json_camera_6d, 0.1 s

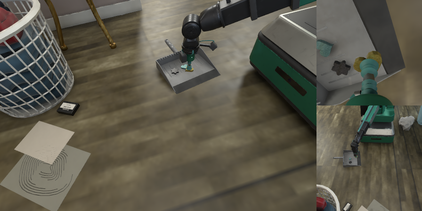R 139 -165 746, 10 60 79, 26 75 -60, 0. Camera 579, -10 -59 -80
{"arm": {"position": [0.139, -0.165, 0.746], "rotation": [0.959, -0.269, 0.085, 0.265, 0.752, -0.603], "gripper": 0.000}}

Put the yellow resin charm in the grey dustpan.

{"arm": {"position": [0.160, -0.204, 0.785], "rotation": [0.959, -0.271, 0.082, 0.265, 0.755, -0.599], "gripper": 0.000}}
